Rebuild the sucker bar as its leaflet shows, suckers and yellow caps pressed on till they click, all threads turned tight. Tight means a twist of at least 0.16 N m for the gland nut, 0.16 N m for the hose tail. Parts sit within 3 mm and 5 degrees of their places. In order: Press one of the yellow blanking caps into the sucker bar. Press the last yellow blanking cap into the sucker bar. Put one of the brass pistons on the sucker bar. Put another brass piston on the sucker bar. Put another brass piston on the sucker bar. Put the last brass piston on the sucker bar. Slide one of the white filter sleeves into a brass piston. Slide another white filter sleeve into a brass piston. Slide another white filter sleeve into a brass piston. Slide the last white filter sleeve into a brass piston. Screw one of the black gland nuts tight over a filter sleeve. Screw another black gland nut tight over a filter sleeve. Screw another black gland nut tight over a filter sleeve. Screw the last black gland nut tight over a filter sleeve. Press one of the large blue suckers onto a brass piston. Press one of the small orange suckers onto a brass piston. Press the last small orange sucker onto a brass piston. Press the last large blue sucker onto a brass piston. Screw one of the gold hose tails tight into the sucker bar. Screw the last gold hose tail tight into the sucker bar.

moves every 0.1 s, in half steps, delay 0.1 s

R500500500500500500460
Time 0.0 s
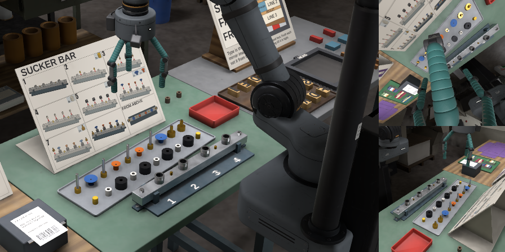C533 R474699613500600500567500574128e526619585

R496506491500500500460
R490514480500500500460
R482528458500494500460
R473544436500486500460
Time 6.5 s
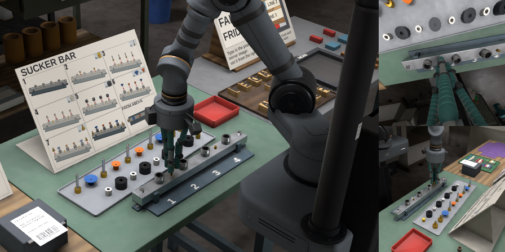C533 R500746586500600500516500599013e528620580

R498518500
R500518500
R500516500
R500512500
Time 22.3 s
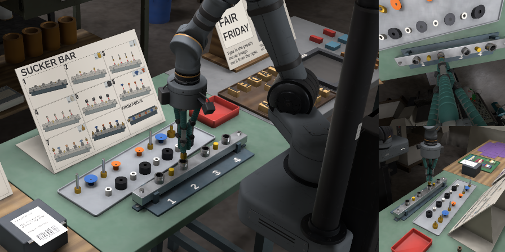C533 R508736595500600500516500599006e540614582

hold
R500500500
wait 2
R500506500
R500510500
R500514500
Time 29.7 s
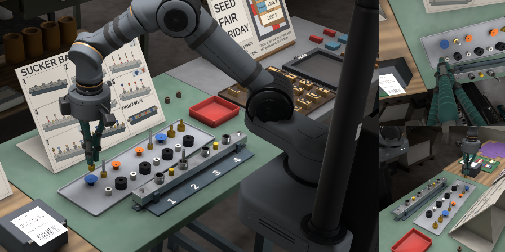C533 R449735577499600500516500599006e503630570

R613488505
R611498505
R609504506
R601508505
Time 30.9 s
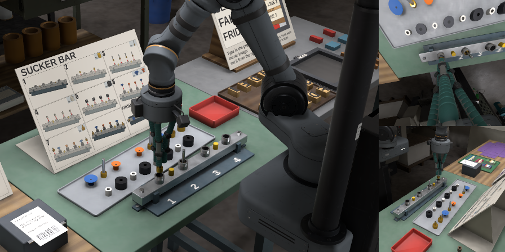C533 R492735578500600500516500599006e529616573

hold
hold
R500506500
R500512500
R500514500
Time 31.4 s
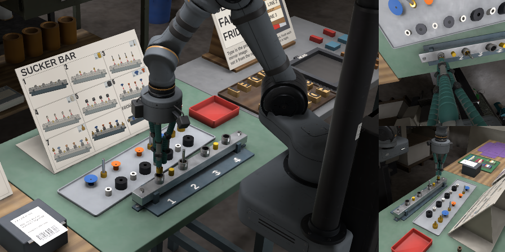C533 R492736578500600500516500599006e529616573

R500514500
R500518500
R500524500
R500524500e489514504
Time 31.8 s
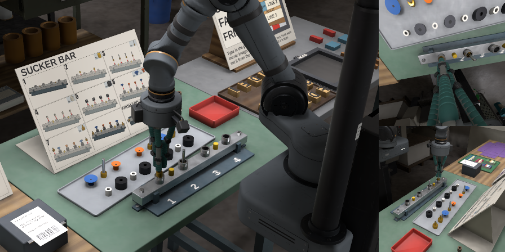C533 R492740578500600500516500599006e526618574

R500518500e493514505
hold
R500502500
hold
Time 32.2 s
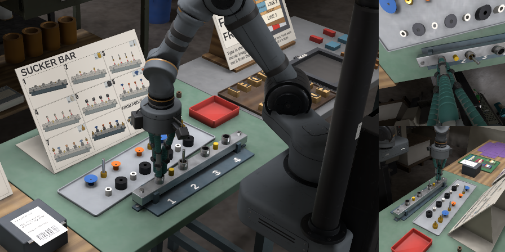C533 R492744578500600500516500599006e524620574

hold
R500500500500500500512
hold
hold
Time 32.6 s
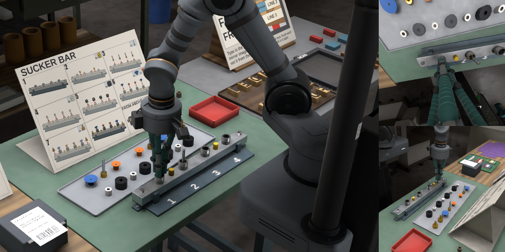C533 R492744578500600500516500599008e524620574

hold
hold
hold
R500484500
R498466500
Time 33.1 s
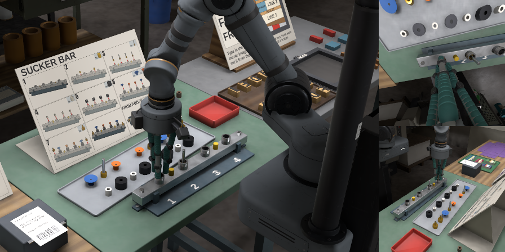C533 R492743578500600500516500599018e524620574

R491444504
R478434510500500500507
R447450521
R420478534
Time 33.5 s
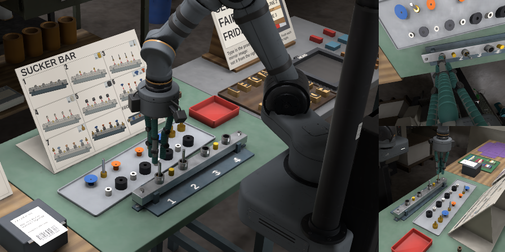C533 R489731580499600500516500599020e530616574

R405498541
R403506541
R407512539
R411522538
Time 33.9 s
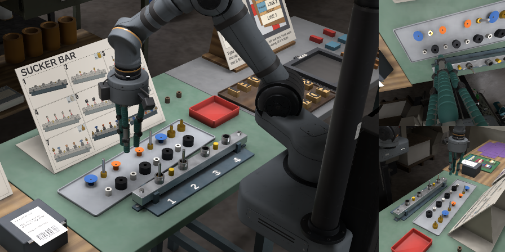C533 R469730588501600499516501599025e518622577

R422542534
R438558527
R462556515
R487542506
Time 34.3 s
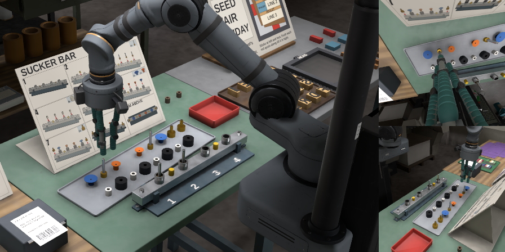C533 R455740595501600499516500599025e504634581

R498522500
hold
hold
hold
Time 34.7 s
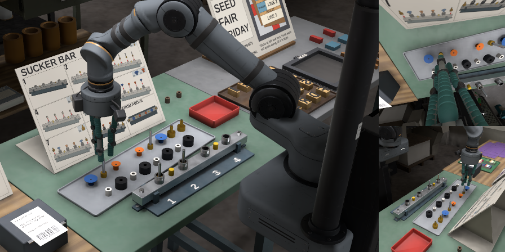C533 R454744595500600500516500599025e501638581

hold
R502512500
R502524500
R500536500
R498542500
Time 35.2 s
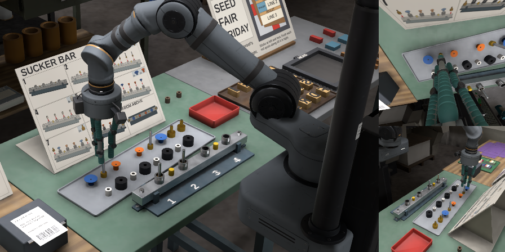C533 R454745595500600500516500599025e500639582

R500536500
R500522500
R500510500
hold
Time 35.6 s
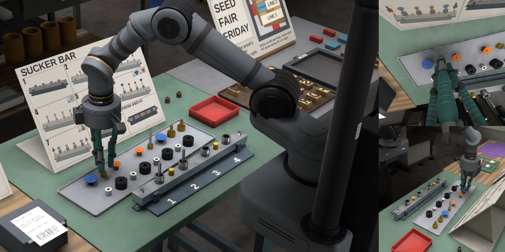C533 R454753595500600500516500599025e498643583

hold
R500500500500500500475
hold
hold
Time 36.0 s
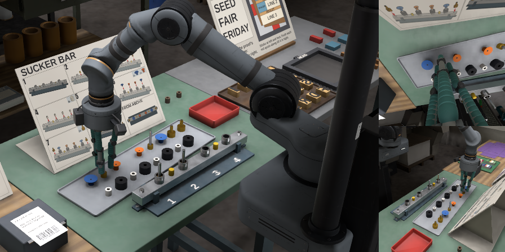C533 R454754595500600500516500599023e498643583

hold
hold
hold
hold
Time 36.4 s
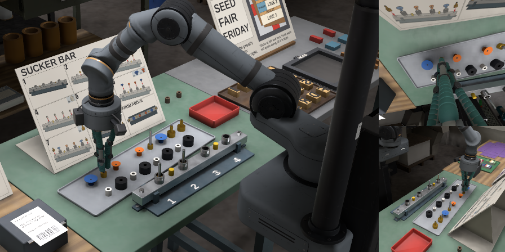C533 R454754595500600500516500599007e498643583

hold
hold
hold
R502486500
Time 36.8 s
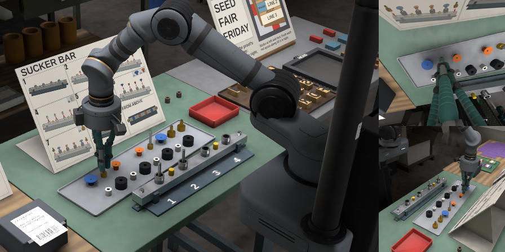C533 R454754595500600500516500599006e498643583

R504466501
R518442503
R533424508
R556426515
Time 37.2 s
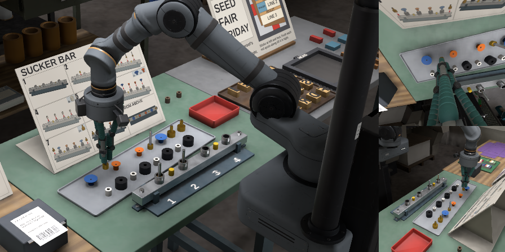C533 R456745596499600500516500599006e501638582

R577438521
R589456523
R595468524
R599480525
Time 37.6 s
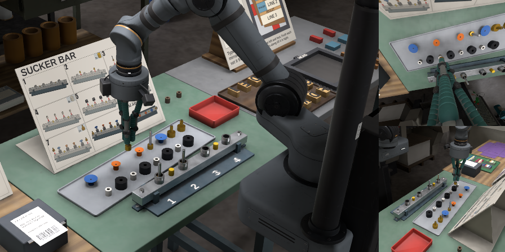C533 R470734599499600501516500599006e517625583

R601488527
R603494528
R601496525
R601500525
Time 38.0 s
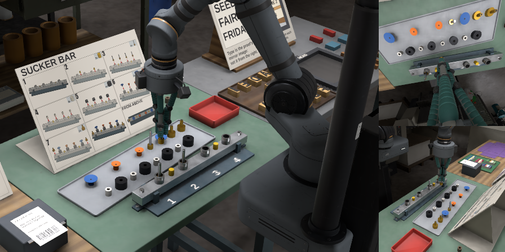C533 R495730605499600500516500599006e533618586

R599502525
R595506524
R587510523
R562514516
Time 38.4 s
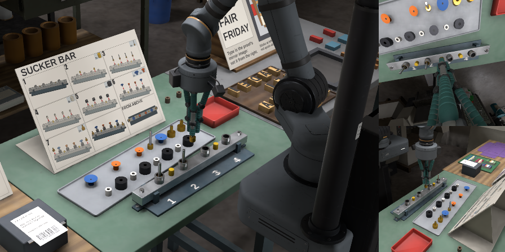C533 R516731610499600500516500599006e548614588

R535514509
R514512503
R504512501
R502510500
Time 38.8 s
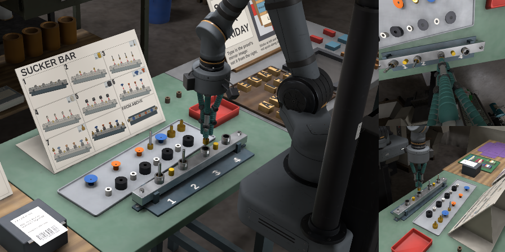C533 R523734611500600500516500599006e552613590

R500508500
hold
R500502500
hold
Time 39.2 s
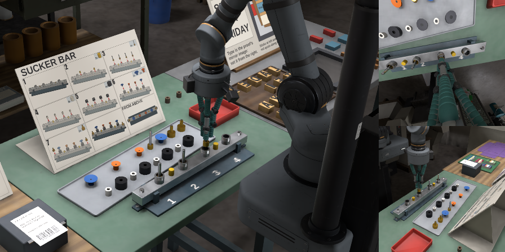C533 R523736611500600500516500599006e551614591

R500500500
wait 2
R500506500
R500512500
R500514500
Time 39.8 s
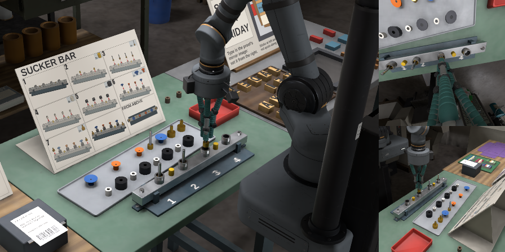C533 R523737611500600500516500599006e551614591

R500514500
R500518500e494512509
R500522500
R500522500
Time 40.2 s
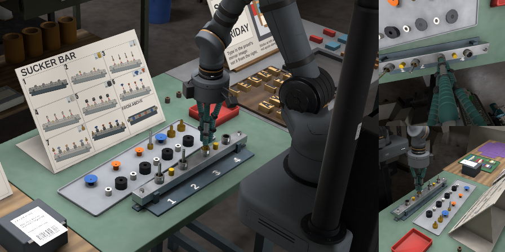C533 R523740611500600500516500599006e549616593

R500518500
R500510500
hold
R500500500
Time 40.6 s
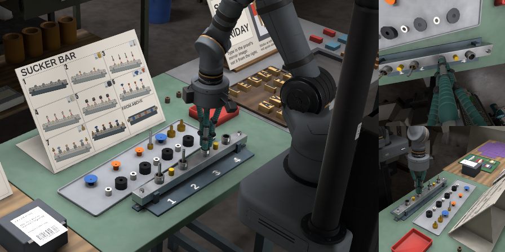C533 R523743611500600500516500599006e547618595

hold
R500500500500500500512
hold
hold
hold
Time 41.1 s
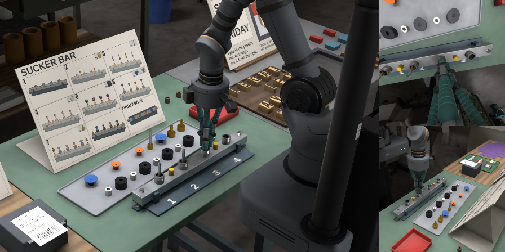C533 R523743611500600500516500599010e547618595

hold
hold
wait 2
R500484500
R498464502
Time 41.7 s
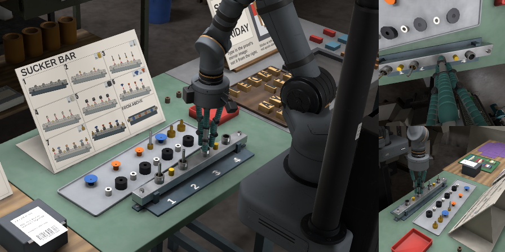C533 R523743611500600500516500599018e547618595

R489444504
R473434511500500500507
R444452526
R419478540
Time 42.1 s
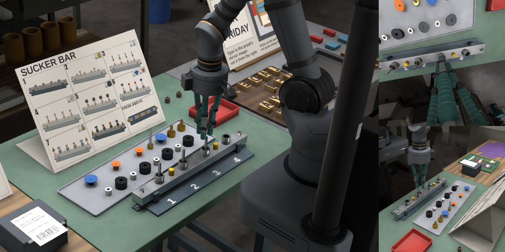C533 R520732613499600500516500599019e552614590

R406498547
R403504549
R408512546
R412522544
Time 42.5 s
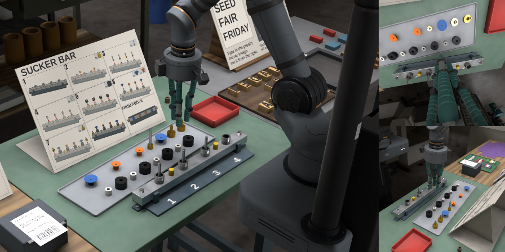C533 R504730621500600500516500599025e539620596

R421542540
R435558532
R462556519
R486540508
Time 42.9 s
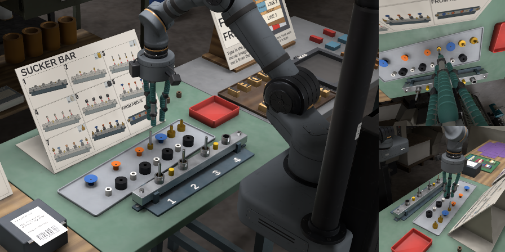C533 R485738631501600499516501599025e524631603

R500520500
R502508498
hold
R498500500500500500500
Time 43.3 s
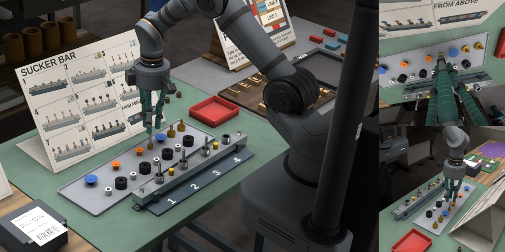C533 R484744632500600500516500599025e522635604

hold
hold
hold
R500512500
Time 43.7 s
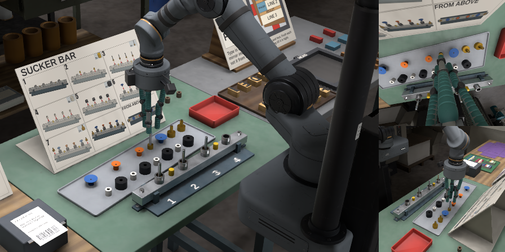C533 R484744632500600500516500599025e522635604

R500524500
R502536500
R500542500
R500534500
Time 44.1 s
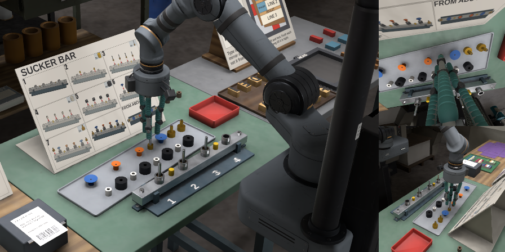C533 R484749632500600500516500599025e520637605

R500522500
R500510500
R500504500
hold
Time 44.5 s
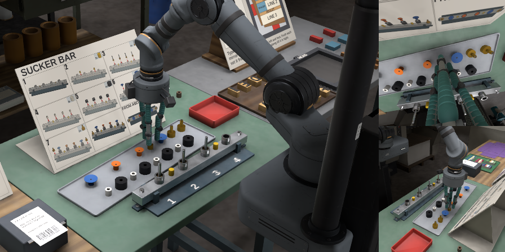C533 R484754632500600500516500599025e519640606

R500500500500500500475
hold
hold
hold
hold
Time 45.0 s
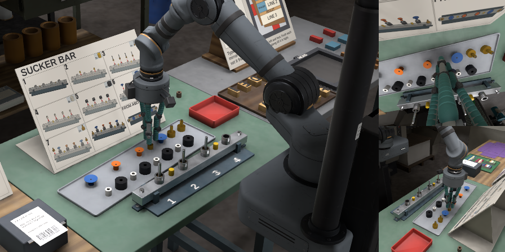C533 R484754632500600500516500599012e519640606

hold
hold
hold
hold
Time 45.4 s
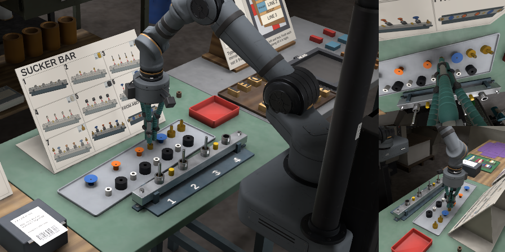C533 R484754632500600500516500599007e519640606

hold
R502482500
R504460499
R521434498
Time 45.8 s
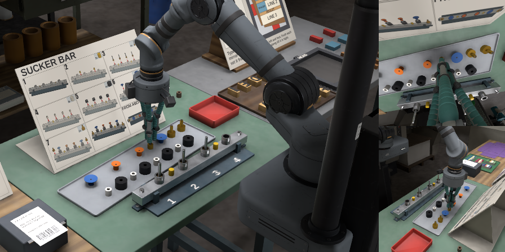C533 R484752632500600500516500599006e519639606

R539416497
R565420498
R588436496
R603458495
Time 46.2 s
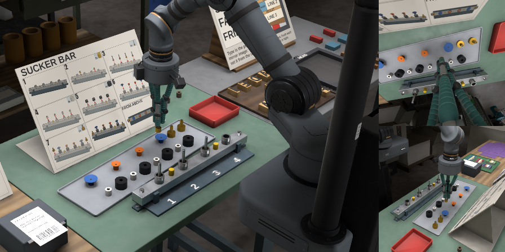C533 R492737631499600501516499599006e530628602

R609474494
R613488495
R613498493
R611504493
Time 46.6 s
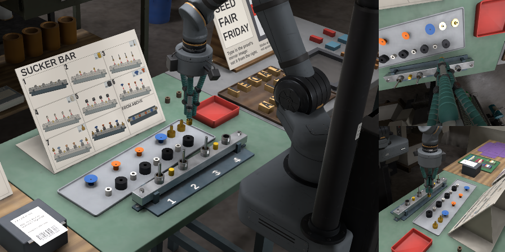C533 R514730630499600501516499599006e548618599

R603508495
R578514496
R547516497
R520516500
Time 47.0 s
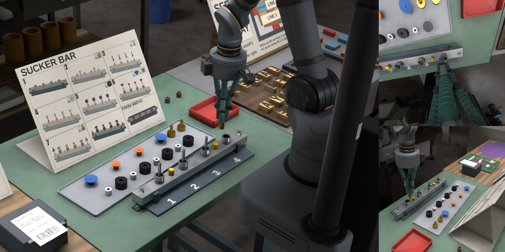C533 R535732628499600500516500599006e561614597

R504512501
R500510500
R500508500
hold
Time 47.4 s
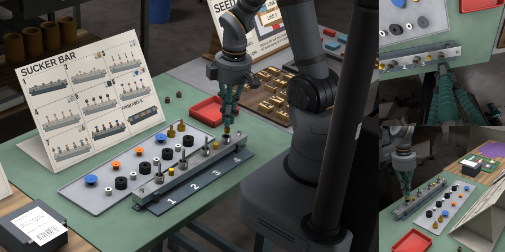C533 R538735628500600500516500599006e561615599

R500502500
hold
hold
hold
R500506500
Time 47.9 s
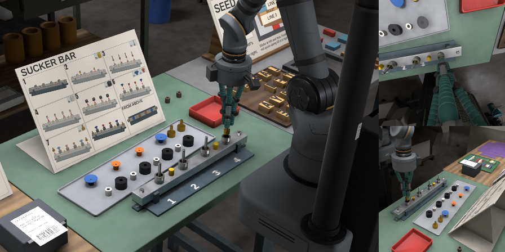C533 R538735628500600500516500599006e561615599

R500512500
R498514500e500508508
R500514500
R502518498
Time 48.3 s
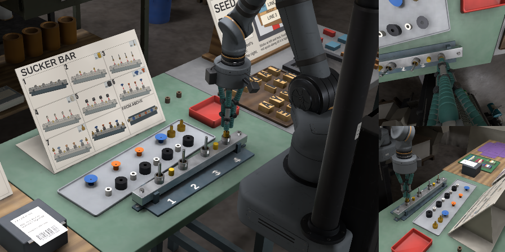C533 R538738628500600500516500599006e560617601

R500522500
R500524500
R500518500
R500510500
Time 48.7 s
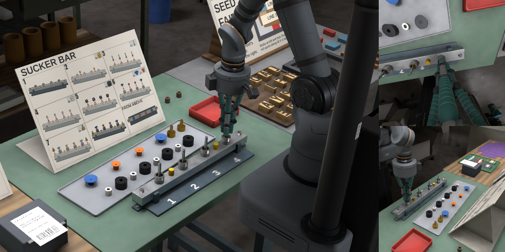C533 R538742628500600500516500599006e559619603

hold
hold
R500500500500500500512
hold
